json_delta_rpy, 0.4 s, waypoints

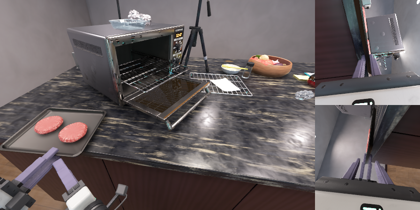R 327 343 10, 51 86 0, 0 0 -100, 56. L 373 415 9, 99 -13 -1, 1 0 100, 17. Camera 156 14 428, 79 13 -59, 16 -99 0

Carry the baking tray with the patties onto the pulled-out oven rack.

{"right": {"position": {"x": -0.2, "y": -0.1, "z": 0.1}}, "left": {"position": {"x": -3.5, "y": -14.9, "z": 0.9}, "rotation": {"roll": 0.1, "pitch": -0.5, "yaw": 1.0}, "grip": 0.33}}
